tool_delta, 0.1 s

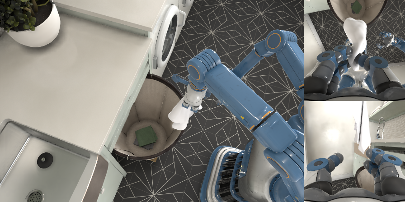R 258 1072 520, -62 -34 -71, -75 0 66, 45, tips 0 -35 116, 15 33 118, -15 32 117. L 120 782 371, 0 100 0, 44 0 90, 2, tips 0 11 113, 20 -12 115, -15 -15 116. Camera 1898, -3 90 43, 100 4 0

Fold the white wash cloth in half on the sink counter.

R486504524501500500500t500500500i500501500m500500500 L505499499500500522498t500491494i496507496m500509495
